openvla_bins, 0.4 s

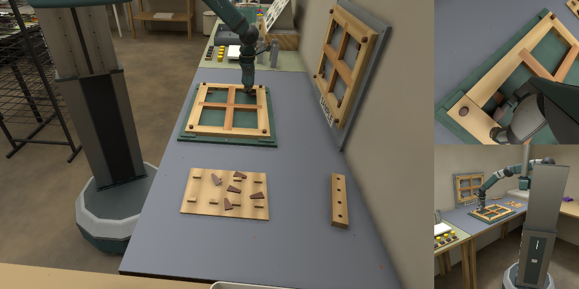R 138 -255 1174, 5 26 96, -8 96 -26, 21, tips 15 17 124, 17 62 123, 7 44 74. Base. Camera 1366, 1 -79 -62

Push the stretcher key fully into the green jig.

129 129 127 128 128 128 75 128 128 128 128 137 129 128 128 128 128 128 128
